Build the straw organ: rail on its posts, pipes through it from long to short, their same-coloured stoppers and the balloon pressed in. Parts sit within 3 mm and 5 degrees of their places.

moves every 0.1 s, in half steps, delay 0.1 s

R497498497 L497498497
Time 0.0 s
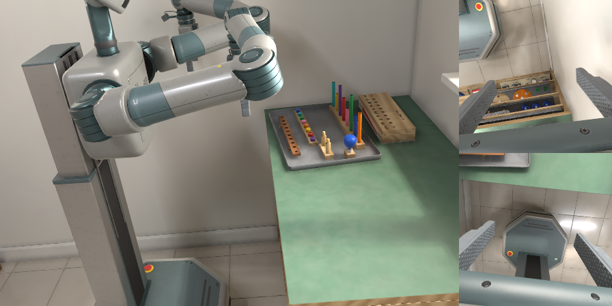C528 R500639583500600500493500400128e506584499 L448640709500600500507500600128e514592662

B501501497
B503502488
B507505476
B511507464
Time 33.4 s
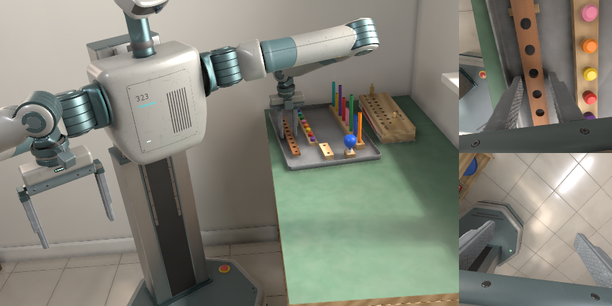C528 R405639440500600500415500448128e324595437 L537705652500600500600500506033e591599601

L499500501500500500467
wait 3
L499480501
L499460501
L503426503
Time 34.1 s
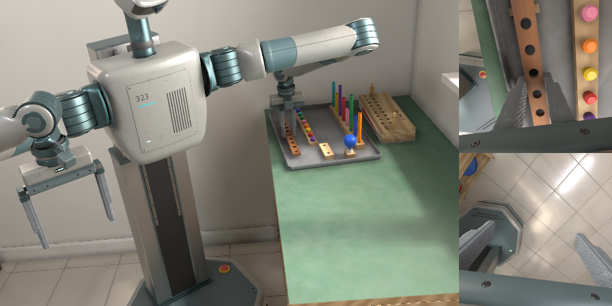C528 R405639440500600500415500448128e324595437 L537703652500600500600500506028e592598599

L510402504500502500500
L524384506
L540380507
L563386509499502499500
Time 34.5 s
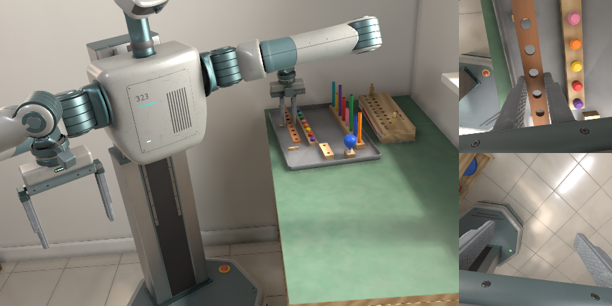C528 R405639440500600500415500448128e324595437 L540687653500600500600500505028e592593590

L583396514499504499500
L601414518
L614432519
L622450521500502500500
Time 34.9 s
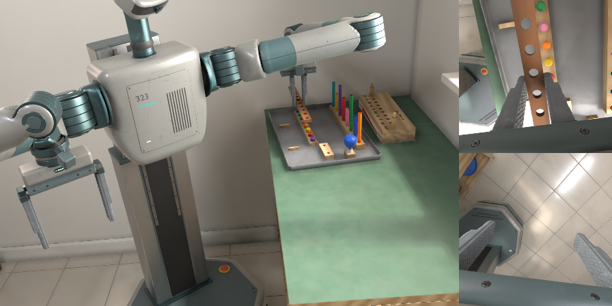C528 R405639440500600500415500448128e324595437 L554670655500600500600500504028e591589580

L630460522
L632468522
L632472522500504497500
L632472522
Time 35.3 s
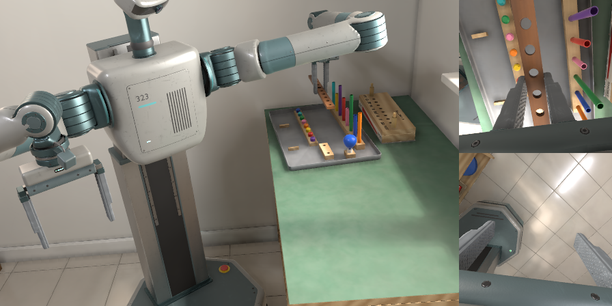C528 R405639440500600500415500448128e324595437 L576663659499600500600501503028e590588576

L632472522500504497500
L632472522
L632474522
L631480524500502497500
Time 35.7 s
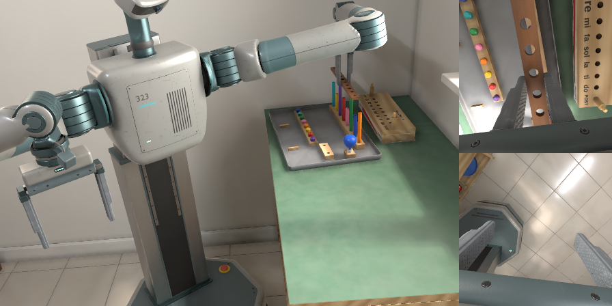C528 R405639440500600500415500448128e324595437 L599659662498600500600502501028e590588580

L627490522
L615504520500504497500
L601518518
L584534515
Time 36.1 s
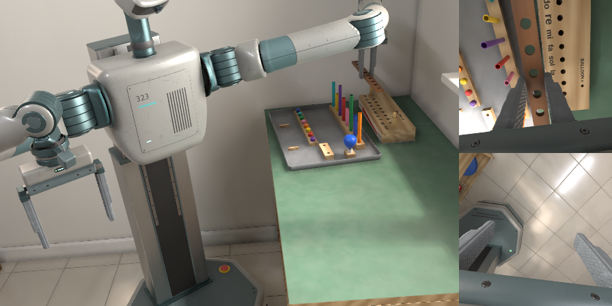C528 R406639440500600500415500448128e324595437 L620658665498600500600502499028e591590588

L567550513
L546566510501502496500
L527574506e505538515
L513568504e503536503
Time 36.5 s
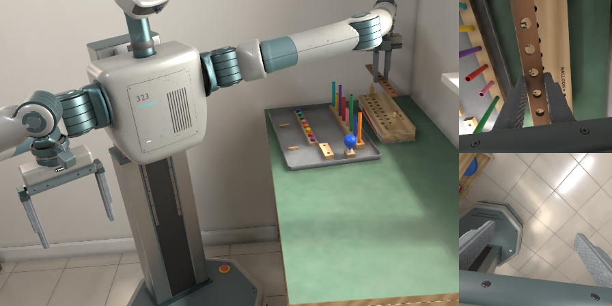C528 R406639440500600500415500448128e324595437 L632667667499600500600501498028e592595594

L504554501
L500532500499500499500
hold
hold
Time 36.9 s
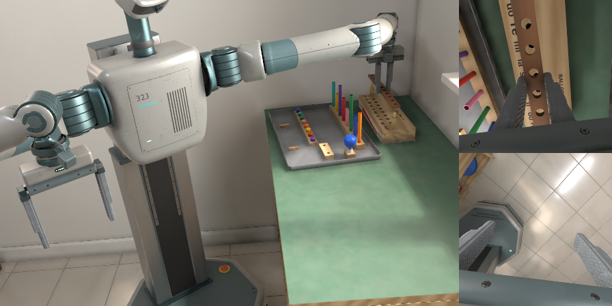C528 R406639440500600500415500448128e324595437 L633676668500600500600500498028e592598595

hold
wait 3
L496496499
hold
hold
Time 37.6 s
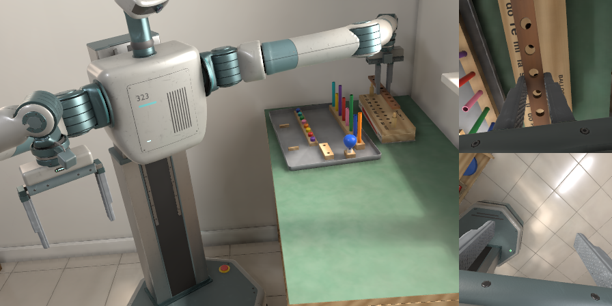C528 R406639440500600500415500448128e324595437 L633676667500600500600500498028e592598594

hold
hold
L497508500
L496518499
L496526499
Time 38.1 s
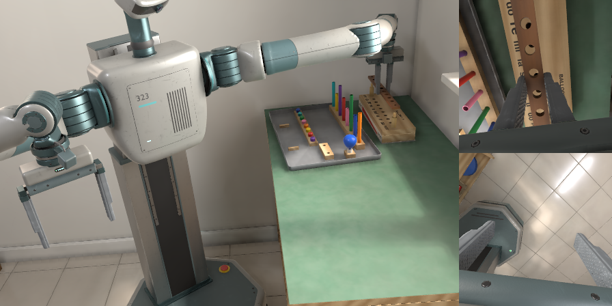C528 R406639440500600500415500448128e324595437 L633677667500600500600500498028e592599594

L497526500
L499524501
L499524501
L497524500
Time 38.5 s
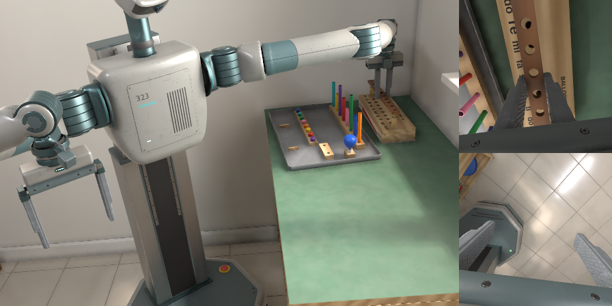C528 R406639440500600500415500448128e324595437 L633682667500600500600500498028e592601595

L497522500
L497514500
hold
hold
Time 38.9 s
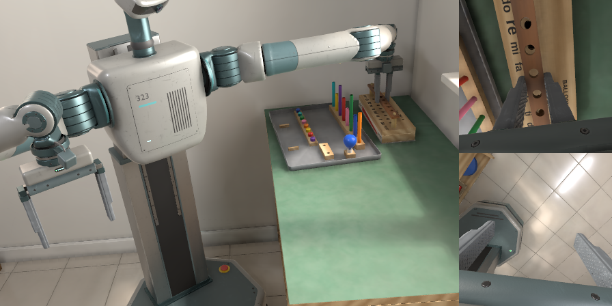C528 R405639440500600500415500448128e324595437 L633685667500600500600500498028e592602595

hold
hold
L497498500500500500515
L497494500
L497478500
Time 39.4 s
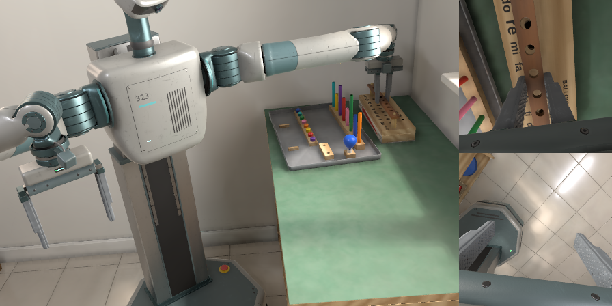C528 R405639440500600500415500448128e324595437 L633685667500600500600500498041e592602595

L496456499
L483428489500498500500
L462408479500496500500
L439402463500496500500
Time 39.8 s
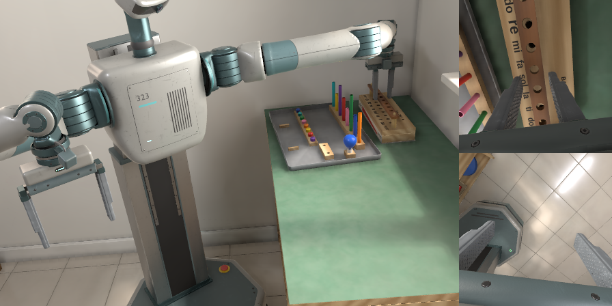C528 R406639440500600500415500448128e324595437 L632678666500600500600500499043e592597591

L419408449500494500490
L404420438
L397430434499494501500
L399440436499494501500e483472410
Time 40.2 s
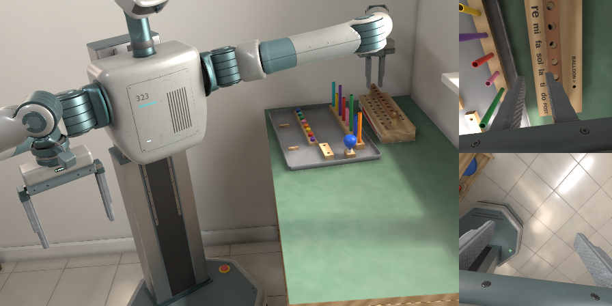C528 R405639440500600500415500448128e324595437 L618663657501600500600499501033e590589576

L403450440
L415464448500496503500
L428478457
L445496468499496504500
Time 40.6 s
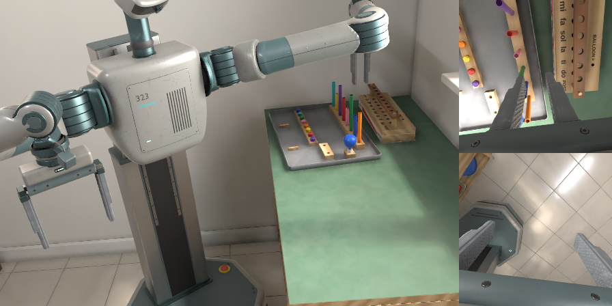C528 R405639440500600500415500448128e324595437 L603655647501600500600499504033e587585563

L461512477
L478528488
L488536495
L496528499500500500500
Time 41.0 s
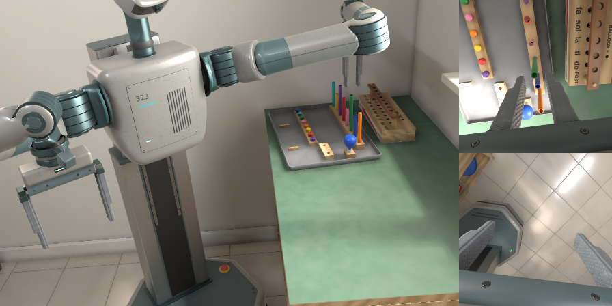C528 R405639440500600500415500448128e324595437 L597657643500600500600500506033e587587560

hold
L499504501
hold
hold
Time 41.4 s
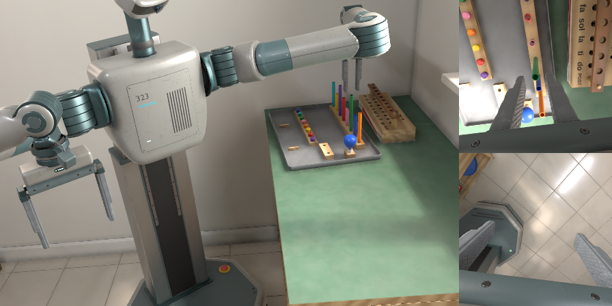C528 R405639440500600500415500448128e324595437 L597660643500600500600500506033e587587560

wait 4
L500498503
hold
hold
hold
L497516500
L497534500
